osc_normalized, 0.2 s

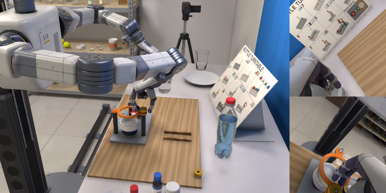R 493 -71 144, -1 -5 -100, -98 18 0, 35, tips 15 22 125, 24 72 126, 6 71 126, -10 40 66, -22 39 59. L 470 308 152, 0 0 -100, -99 14 0, 14, tips 15 -26 124, 15 -68 126, 6 -43 74, -9 -40 66, -21 -39 59. Camera 632 -1004 689, -13 88 -46, 99 14 0

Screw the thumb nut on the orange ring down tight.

[0.000, 0.000, 0.000, 0.000, 0.000, 0.000, 0.53, 0.000, 0.018, 0.000, 0.000, -0.019, 0.000, 0.000, -0.019, 0.000, 0.000, 0.000, 0.000, 0.000, 0.000, 0.000, 0.000, 0.000, 0.000, 0.000, 0.000, 0.000, 0.70, 0.000, 0.000, 0.000, 0.000, 0.000, 0.000, 0.000, 0.000, 0.000, 0.000, 0.000, 0.000, 0.000, 0.000, 0.000]
